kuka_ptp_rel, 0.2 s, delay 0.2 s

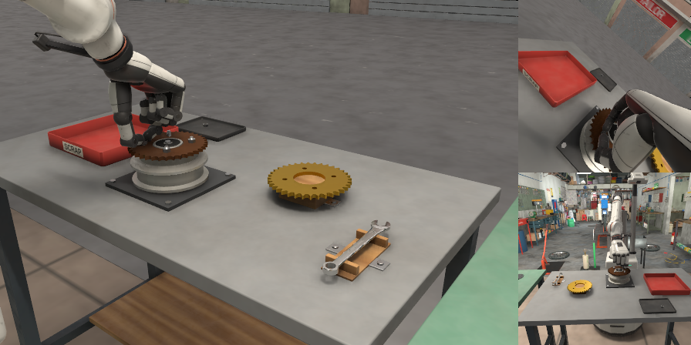R joints 4 -9 132 23 29 -52, 529 36 82, 0 0 -100, 96 29 0, 0, tips 25 51 154, 26 80 156, 9 64 89, -14 61 80, -31 60 72. Torso joints 409. Base. Camera 18 -751 409, 66 64 -39, 69 -73 -1

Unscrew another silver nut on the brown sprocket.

PTP_REL {A1 2.19, A2 2.56, A3 -2.50, A4 2.42, A5 7.43, A6 -14.97}
